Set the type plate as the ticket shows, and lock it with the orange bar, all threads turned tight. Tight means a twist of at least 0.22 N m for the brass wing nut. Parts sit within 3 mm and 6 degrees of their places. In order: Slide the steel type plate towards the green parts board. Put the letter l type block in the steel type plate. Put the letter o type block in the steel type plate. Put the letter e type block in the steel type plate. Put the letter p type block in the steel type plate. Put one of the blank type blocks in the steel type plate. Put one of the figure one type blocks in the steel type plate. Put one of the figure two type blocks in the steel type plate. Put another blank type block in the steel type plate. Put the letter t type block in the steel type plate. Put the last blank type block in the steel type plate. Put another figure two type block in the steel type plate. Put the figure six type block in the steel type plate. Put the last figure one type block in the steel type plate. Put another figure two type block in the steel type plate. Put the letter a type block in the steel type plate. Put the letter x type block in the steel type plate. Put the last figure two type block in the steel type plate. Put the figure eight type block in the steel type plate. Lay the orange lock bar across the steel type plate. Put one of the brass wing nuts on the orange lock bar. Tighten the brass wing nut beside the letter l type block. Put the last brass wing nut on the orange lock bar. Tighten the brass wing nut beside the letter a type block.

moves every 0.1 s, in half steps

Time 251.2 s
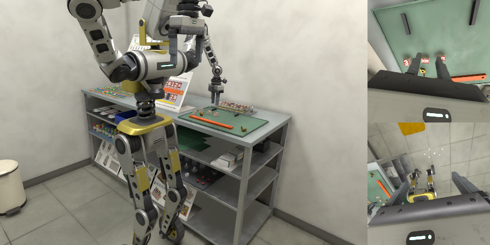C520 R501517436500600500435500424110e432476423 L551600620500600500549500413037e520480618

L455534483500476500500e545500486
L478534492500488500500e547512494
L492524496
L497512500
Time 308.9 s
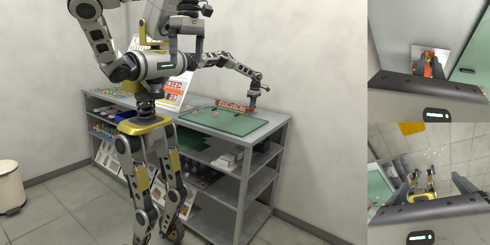C520 R501517436500600500435500424110e432476423 L621609634500600500423500436018e557526616

L503500500500600500500
L502500499500580500500
L502500499500558500500
L500500500500540500500
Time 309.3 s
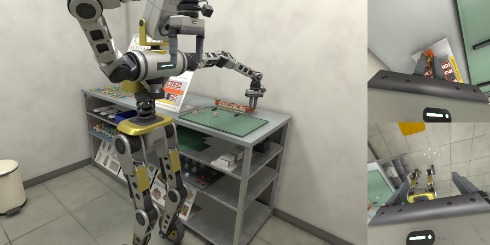C520 R501517436500600500435500424110e432476423 L621609634500600500401500488018e557526616

L500500500500524500500
hold
hold
hold
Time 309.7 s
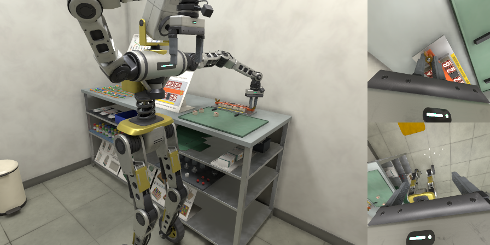C520 R501517436500600500435500424110e432476423 L621609634500600500400500497018e557526616

L500500500500502500518
hold
L500500500
hold
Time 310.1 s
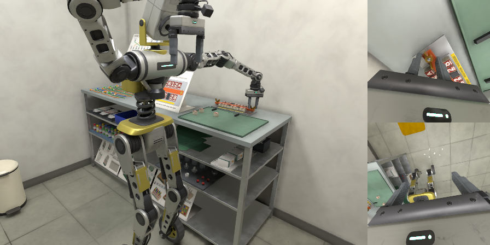C520 R501517436500600500435500424110e432476423 L621609634500600500400500498036e557526616

L500498500
L500482500500502500500
L500464500500504500500
L500440500
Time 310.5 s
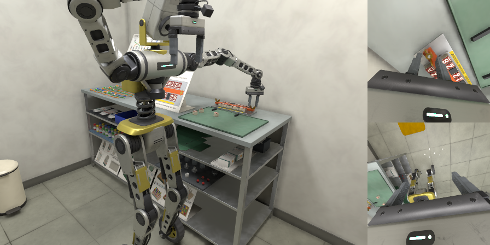C520 R501517436500600500435500424110e432476423 L621604634500600500400500500036e557523616

L498424504
L498416523
L493422542
L489448559
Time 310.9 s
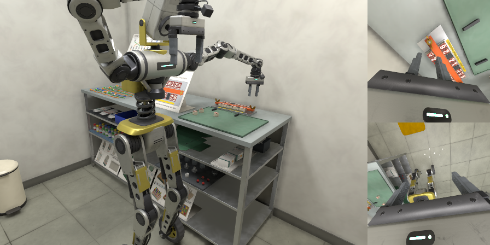C520 R501517436500600500435500424110e432476423 L620587641500600500400500500036e555513616

L488480567
L491498557
L493502542
L495500525
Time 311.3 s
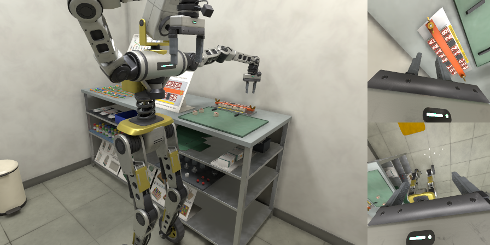C520 R501517436500600500435500424110e432476423 L619586651500600500400500500036e556519616

L496500514
L498500507
L500502503
hold
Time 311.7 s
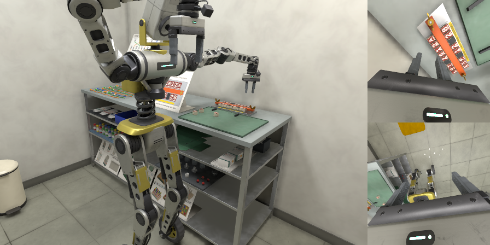C520 R501517436500600500435500424110e432476423 L618586653500600500400500500036e557521616

hold
hold
hold
hold
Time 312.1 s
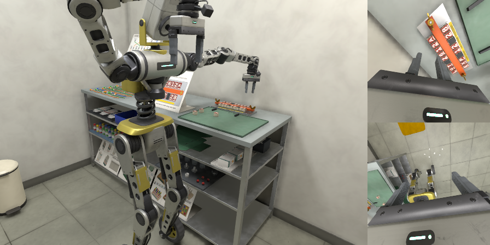C520 R501517436500600500435500424110e432476423 L618586653500600500400500500036e557521616

hold
hold
hold
hold
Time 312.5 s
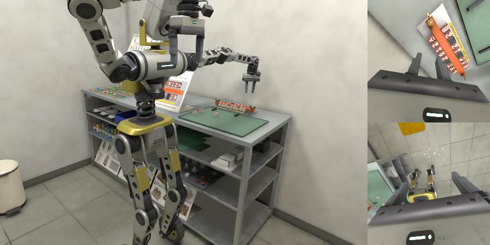C520 R501517436500600500435500424110e432476423 L618586653500600500400500500036e557521616

done
